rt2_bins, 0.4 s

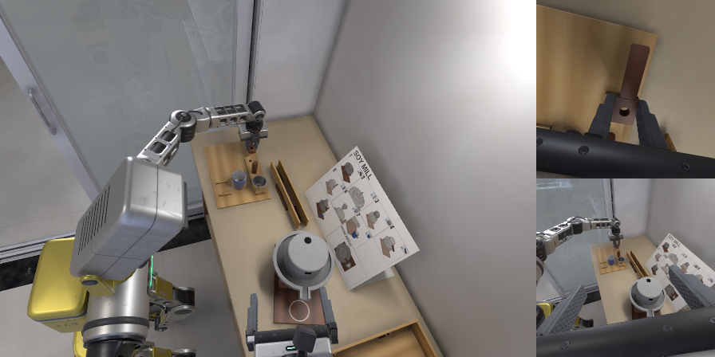R 382 -150 568, 16 89 -42, 97 -7 21, 110. L 437 610 75, 0 3 -100, 99 13 0, 29. Base. Camera 259 -297 1162, 17 55 -81, 98 -14 11

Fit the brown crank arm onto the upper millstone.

0 128 128 128 128 128 128 0 130 64 170 128 128 120 255 128 128 128
